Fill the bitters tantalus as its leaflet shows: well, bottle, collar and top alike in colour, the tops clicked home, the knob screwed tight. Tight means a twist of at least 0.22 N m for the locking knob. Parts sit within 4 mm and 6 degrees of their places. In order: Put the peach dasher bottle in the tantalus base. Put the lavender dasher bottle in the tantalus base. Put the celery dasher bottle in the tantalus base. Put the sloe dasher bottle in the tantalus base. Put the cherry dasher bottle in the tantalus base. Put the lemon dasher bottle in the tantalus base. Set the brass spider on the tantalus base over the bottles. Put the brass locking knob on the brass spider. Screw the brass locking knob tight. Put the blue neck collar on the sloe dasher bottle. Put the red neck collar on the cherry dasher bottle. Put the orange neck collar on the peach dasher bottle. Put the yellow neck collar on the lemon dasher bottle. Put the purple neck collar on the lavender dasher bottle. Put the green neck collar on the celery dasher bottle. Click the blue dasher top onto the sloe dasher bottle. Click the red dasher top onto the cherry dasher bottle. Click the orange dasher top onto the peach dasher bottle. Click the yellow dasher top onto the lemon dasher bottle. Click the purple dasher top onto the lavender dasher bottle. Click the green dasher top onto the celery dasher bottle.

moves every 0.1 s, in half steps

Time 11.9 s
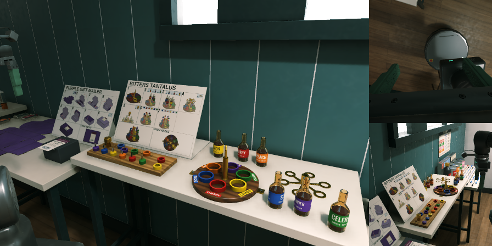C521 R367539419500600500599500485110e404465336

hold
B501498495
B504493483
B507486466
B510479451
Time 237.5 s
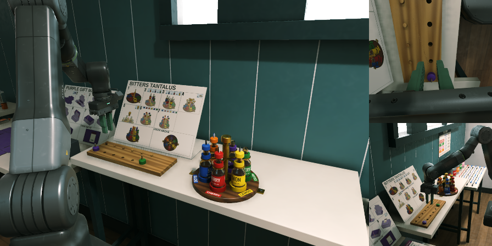C521 R417593480501600499457500410020e416483404

R415528544502500502500
R429532537
R452534525
R473530514
R490520505
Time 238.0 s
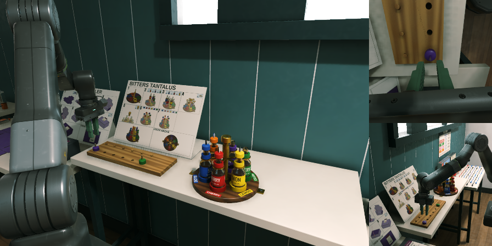C521 R400602490501600500457500410020e407492413

R498510500
hold
hold
hold
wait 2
R504498494
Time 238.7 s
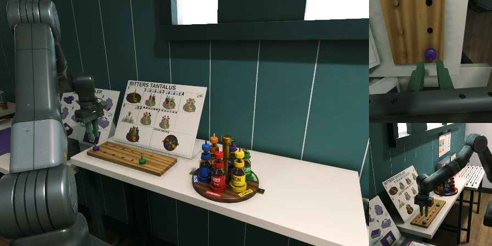C521 R400604490500600500457500410020e407492414

hold
hold
hold
R500514498
R502532498
R502540498
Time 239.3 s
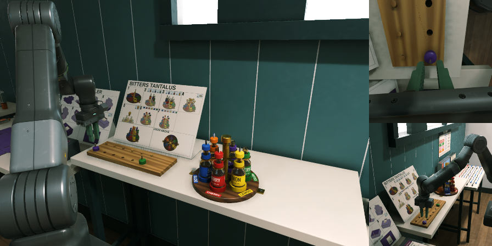C521 R400606490500600500457500410020e406493415

R500538498
R500528498
R500516498
R502506496
hold
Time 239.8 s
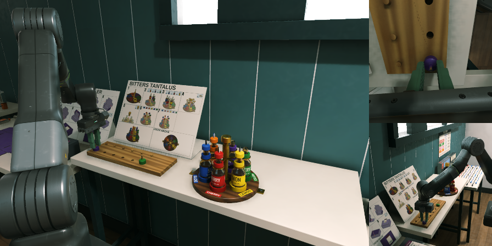C521 R400614490500600500457500410020e406496418

R500498498
R500498498500500500480
hold
hold
hold
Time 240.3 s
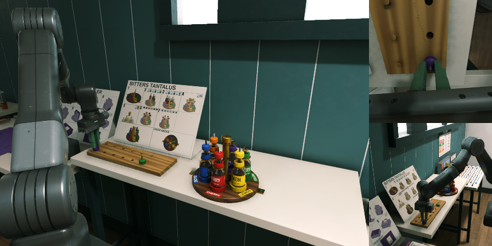C521 R400614490500600500457500410005e406496418

hold
hold
R500496498
R504476496
R515454493
R545442483
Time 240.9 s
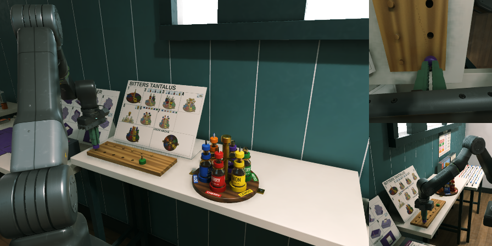C521 R402609489500600500457500410005e407494416

R576444473
R594452468
R599462465
R601466465
R601468465
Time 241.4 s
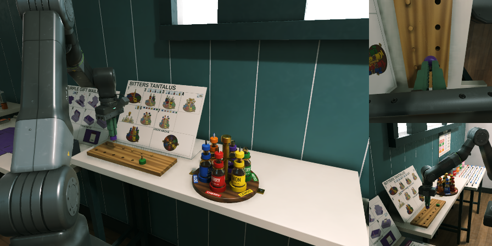C521 R426597481500600500457500410005e420484406

R601470465
R601470465
R603470465
R603470465
R601470465
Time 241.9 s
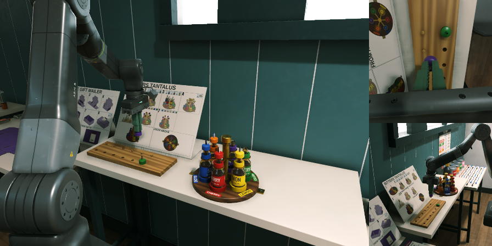C521 R453590472500600500457500410005e432479399

R601470465
R601470465
R601472465
R601472465
R601470465
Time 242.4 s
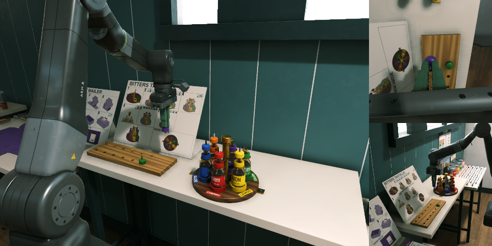C521 R481582463500600500457500410005e443477393

R601470465
R601470465
R601472465
R599472465
R599472465
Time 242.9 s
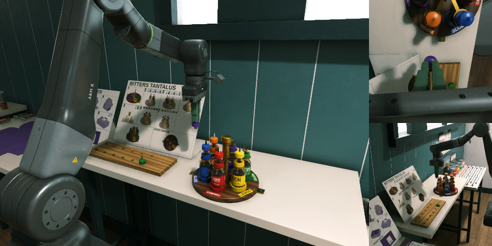C521 R509574454500600500457500410005e454478390

R601474465
R598480467
R590486468
R572502475
R549516481
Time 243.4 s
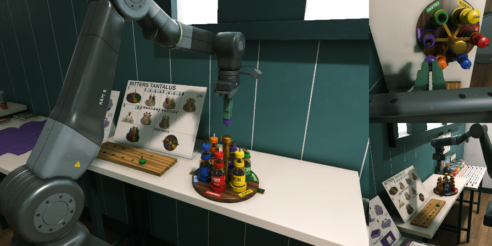C521 R534571446500600500457500410005e466482390

R525518490
R506512496
hold
hold
hold
R498500498
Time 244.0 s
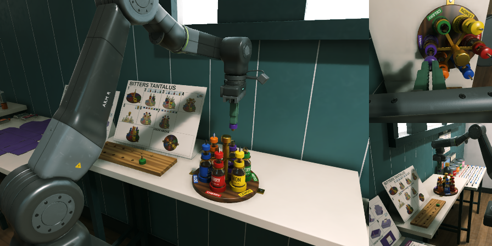C521 R537574445500600500457500410005e468484391

R498502498
R498516498
R498532498
R498540500
R498536500
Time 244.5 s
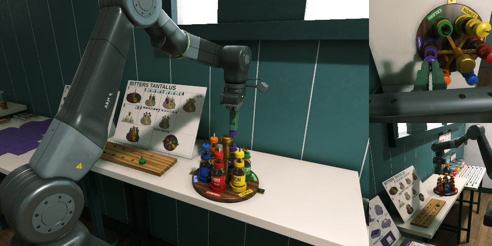C521 R537581445500600500457500410005e470485392

R498530498
R498522498
R498516500
R498512498
R498506498
